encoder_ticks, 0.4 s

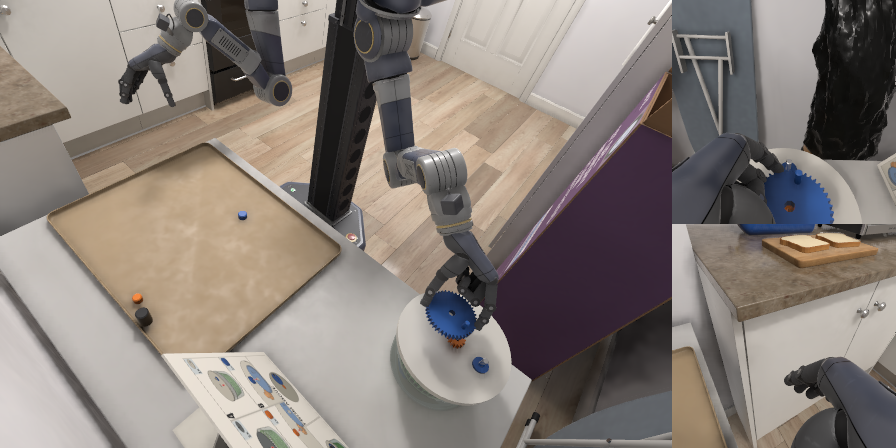R joints -65 18 70 129 -17 -90 41, 448 -198 159, 33 38 -86, 67 -74 -7, 96, tips 15 -12 123, 21 106 124, 4 106 125, -13 107 122, -28 104 102. L joints 77 37 -29 94 -2 -80 77, 383 676 192, 57 20 -79, 34 -94 0, 55, tips 15 2 125, 15 -90 125, 7 -44 63, -10 -42 56, -22 -42 51. Torso joints 507. Base. Camera 786 674 726, -55 -37 -75, -68 72 14
1313,2252,2839,3514,1853,1025,2515,96,15,-12,123,21,106,124,4,106,125,-13,107,122,-28,104,102,2925,2474,1716,3116,2025,1137,2922,55,15,2,125,15,-90,125,7,-44,63,-10,-42,56,-22,-42,51,507,0,0,2048

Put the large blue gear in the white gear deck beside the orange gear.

1313,2252,2840,3515,1854,1025,2515,96,15,-12,123,21,106,124,4,106,125,-13,107,122,-28,104,102,2896,2556,1744,2927,1974,1213,2996,39,15,-13,126,16,-76,126,7,-44,63,-11,-42,56,-21,-42,52,507,0,0,2048
